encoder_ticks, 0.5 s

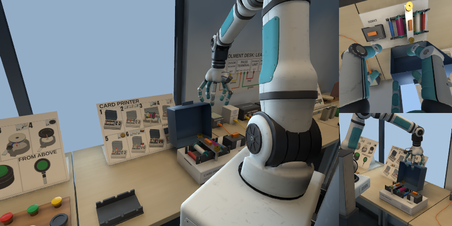R joints 43 12 106 2 62 -50, 422 -328 294, 2 2 -100, 99 11 2, 95, tips 0 -61 147, 50 -16 146, 31 43 146, -31 43 147, -51 -16 147. Torso joints 676. Base. Camera -18 434 567, 64 -67 -37, -72 -69 1
2537,2183,3252,2068,2753,1478,95,0,-61,147,50,-16,146,31,43,146,-31,43,147,-51,-16,147,676,0,0,2048

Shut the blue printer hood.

2448,2296,3081,2051,2832,1493,55,0,-42,147,29,-10,146,17,25,147,-18,25,147,-30,-9,147,676,0,0,2048
